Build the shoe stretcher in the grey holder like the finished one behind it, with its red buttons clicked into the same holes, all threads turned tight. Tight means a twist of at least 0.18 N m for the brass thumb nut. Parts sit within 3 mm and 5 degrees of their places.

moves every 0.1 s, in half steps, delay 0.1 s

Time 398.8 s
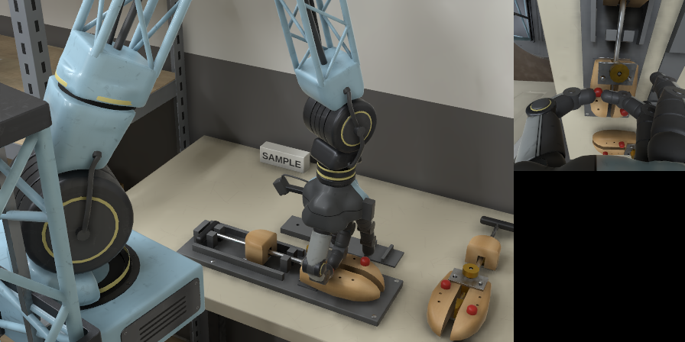C529 R530683494500600501550499587008t500482659i530595676m500513661r470595677e493507469

R500498500t500498500m500502500
R500496500t500497500i500511494m500505500r500511494
R500486500t500494499i500517491m500507499r500517491
R505472503502500497500t500492499i500517491m500509499r500519489
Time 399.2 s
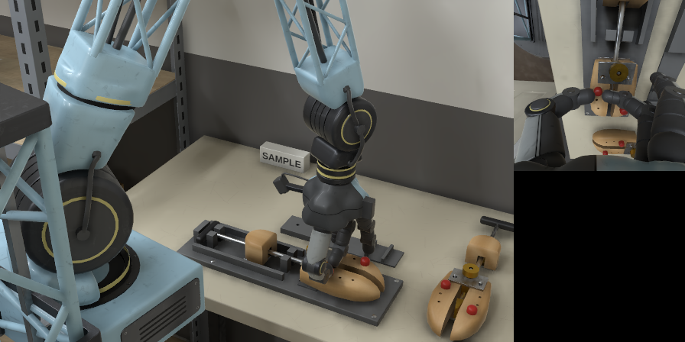C529 R530682494500600501550499587011t500481659i530595676m500514661r470595677e492507469

R531452518508500484500t500490500i500515490m500511499r500516489
R558436535517500470500t500489502i500514490m500512500r500512491
R580428546523500460500t500489502i500511491m500512501r500510492
R588430549525500457500i500507494m500509502r500507494
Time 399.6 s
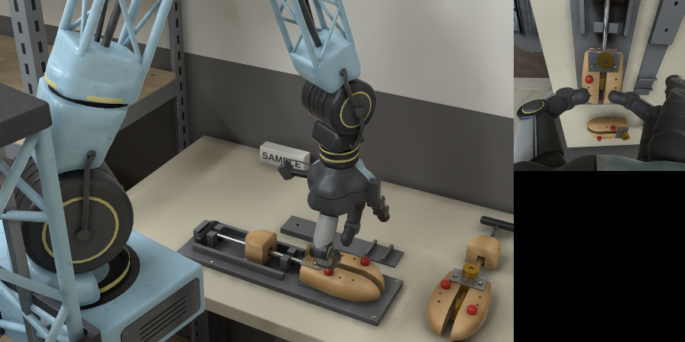C529 R534675496507600505550492586029t500472658i530615665m500525660r470616664e484503465

R591434551524500454500t500495500i500503497
R592436553526500452500
R593440555527500451500i500501499
R594442553528502452500
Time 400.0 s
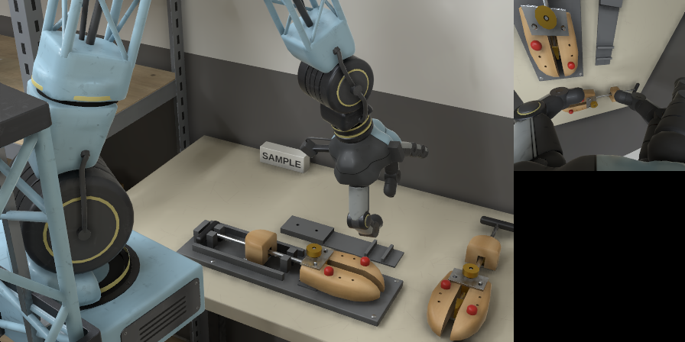C529 R555659508539589523542461582049t500463659i530624657m500535662r470624657e476500462

R592448553527500453500
R585454549525500457500
R568470538518500464500
R548484528514500474500
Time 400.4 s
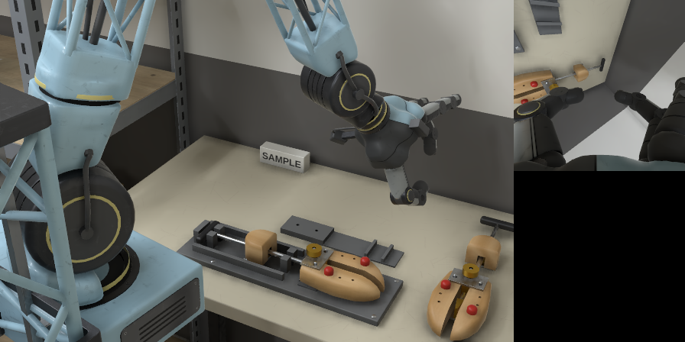C529 R571649517561571535528439574049t500463659i530624657m500535662r470625657e479501465

R524494515508500484500
hold
R500500500
hold
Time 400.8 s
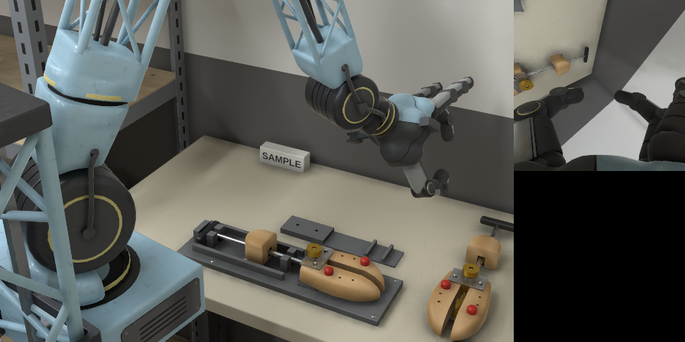C529 R580645522571558540518429568050t500463659i530624657m500535662r470625657e484504468

hold
hold
hold
hold
